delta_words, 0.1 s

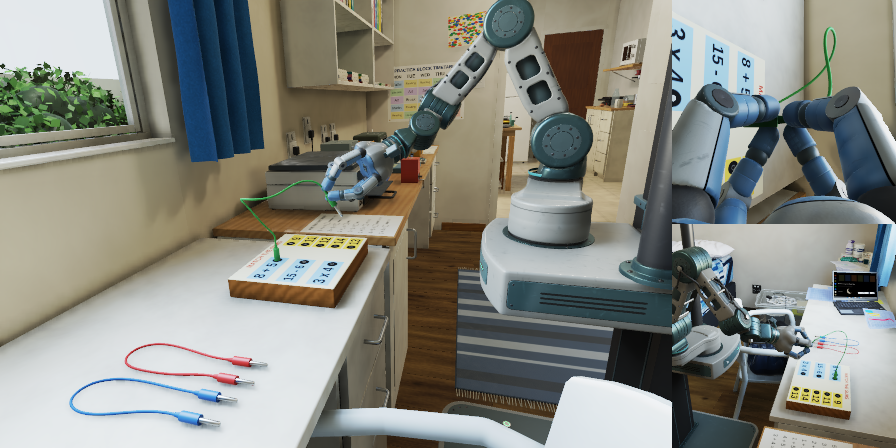R -23 182 839, -85 42 -33, -50 -41 76, 12, tips 0 -18 157, 12 0 154, 0 13 154, -19 0 157. Base. Camera 1140, -2 30 95, 100 5 0

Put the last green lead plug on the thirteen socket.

R right 18 down 4 away 30 tipaway 4 ccw 4 tipleft 8 close 12t500504498i499500500m500499500r508500496 B500500500
